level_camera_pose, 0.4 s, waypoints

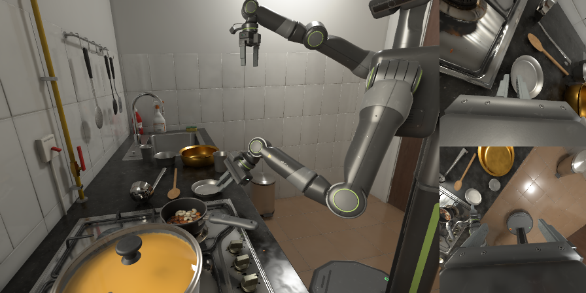R 134 -63 1025, 0 100 0, 55 0 83, 110. L -9 381 729, -68 73 9, -41 -48 78, 16. Camera 425, -1 30 96, 100 3 0
R533484506500600500555500583110 L498595432432573509459452578016

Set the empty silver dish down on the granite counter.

R534484506500600500555500583110 L508578431432573509459452578068
